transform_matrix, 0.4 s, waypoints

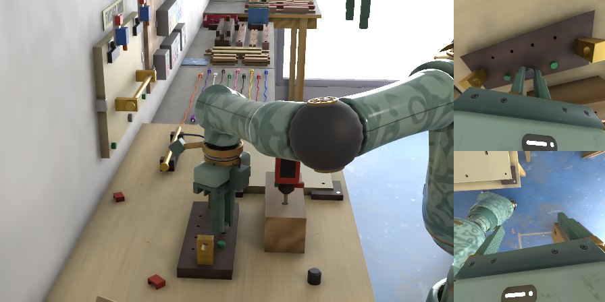R 438 -344 281, -1 1 -100, 57 -82 -1, 110. L 434 374 41, 0 0 -100, -9 -100 0, 19. Base. Camera -48 1260 593, 44 -81 -38, -88 -47 0
right matrix: 0.822 0.569 -0.006 0.438 0.569 -0.822 0.006 -0.344 -0.002 -0.009 -1.000 0.281; gripper: 0.110
left matrix: 0.996 -0.093 -0.002 0.434 -0.093 -0.996 -0.002 0.374 -0.001 0.003 -1.000 0.041; gripper: 0.019
base: 0.000 0.000 0.000

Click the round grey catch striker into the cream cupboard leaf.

right matrix: 0.822 0.569 -0.006 0.438 0.569 -0.822 0.007 -0.344 -0.001 -0.009 -1.000 0.281
left matrix: 0.996 -0.094 -0.002 0.443 -0.094 -0.996 -0.002 0.348 -0.002 0.002 -1.000 0.082; gripper: 0.015
